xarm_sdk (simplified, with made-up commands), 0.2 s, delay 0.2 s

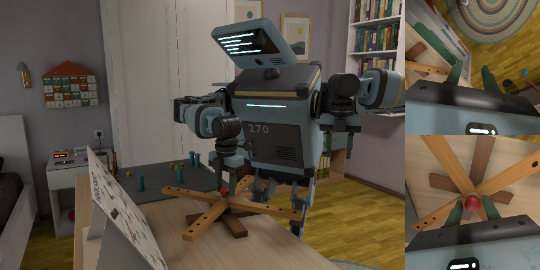R 547 21 96, 1 -3 -100, 23 97 -2, 46. L 377 322 214, 1 0 -100, -10 99 0, 44. Base. Camera 1341 469 482, -81 -54 -22, -55 84 -3
right.set_servo_cartesian([546.8, 21.2, 96.3, -178.7, 0.8, 166.8])
right.set_gripper_position(354)
left.set_servo_cartesian([377.0, 322.4, 213.8, 179.8, 0.4, -174.3])
left.set_gripper_position(337)
base.move(0.0, 0.0, 0.0)

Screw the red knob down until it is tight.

right.set_servo_cartesian([546.9, 21.1, 96.3, -178.4, 0.4, 186.0])
left.set_servo_cartesian([377.0, 322.5, 213.7, 179.9, 0.4, -174.2])
base.move(0.2, 0.1, 0.0)
